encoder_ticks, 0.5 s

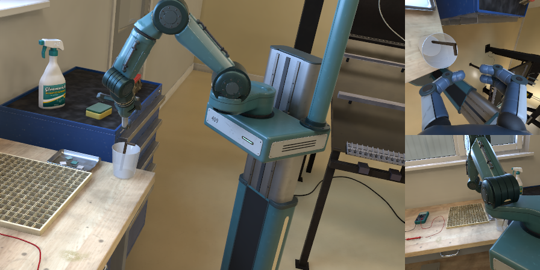R joints -17 51 42 116 -61 53 152, 329 -241 206, -50 -51 -70, -49 -50 71, 22, tips 0 -19 108, 10 17 110, -10 18 110. Torso joints 891. Camera 983 936 738, -58 -72 -38, -81 57 15
1856,2628,2521,3369,1352,2653,3781,22,0,-19,108,10,17,110,-10,18,110,891

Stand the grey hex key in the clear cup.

done
